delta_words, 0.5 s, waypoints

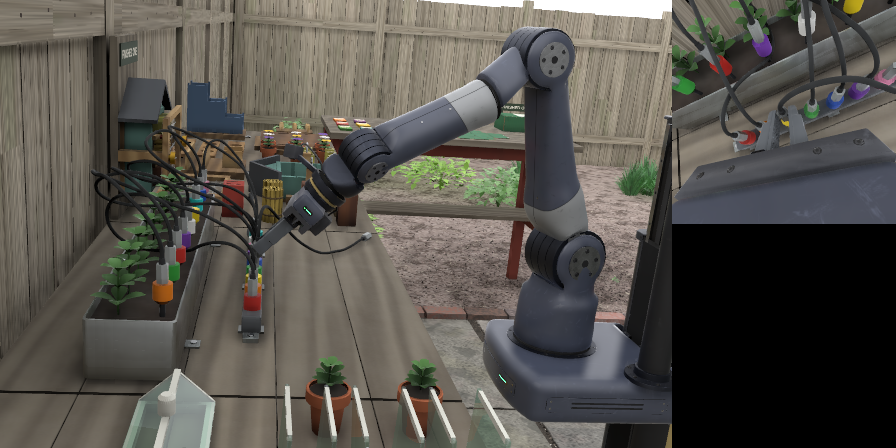R -95 360 1177, -70 71 4, 6 0 100, 15. Base. Camera 472, 2 26 97, 100 -7 0

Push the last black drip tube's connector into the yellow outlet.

R left 5 down 6 tipaway 0 close 15 B500500500
